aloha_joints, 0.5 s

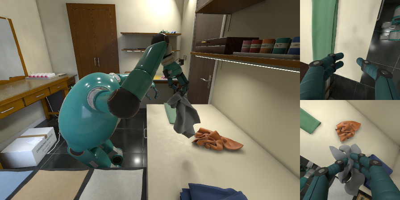R joints 103 97 -29 114 -80 108 -75, 452 -338 1159, 46 -3 -89, 47 -84 27, 3, tips 0 -11 144, 12 8 147, -12 11 146. L joints 77 74 -29 136 -93 100 -105, 416 203 938, 25 -8 -96, -97 0 -25, 31, tips 0 25 145, 12 -23 146, -12 -23 146. Torso joints 397. Base. Camera 215 -911 1347, 15 92 -36, 99 -15 1
[1.348, 1.296, -0.512, 2.372, -1.627, 1.747, -1.832, 0.24, 0.000, 0.025, 0.145, 0.012, -0.023, 0.146, -0.012, -0.023, 0.146, 1.790, 1.685, -0.498, 1.991, -1.391, 1.876, -1.306, 0.02, 0.000, -0.011, 0.144, 0.012, 0.008, 0.147, -0.012, 0.011, 0.146, 0.397, 0.000, 0.000, 0.000]

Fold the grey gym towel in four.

[1.348, 1.296, -0.511, 2.373, -1.627, 1.746, -1.832, 0.24, 0.000, 0.025, 0.145, 0.012, -0.023, 0.147, -0.012, -0.023, 0.146, 1.791, 1.686, -0.497, 1.992, -1.391, 1.876, -1.305, 0.00, 0.000, 0.016, 0.128, 0.012, -0.015, 0.134, -0.012, -0.010, 0.135, 0.397, 0.000, 0.000, 0.000]
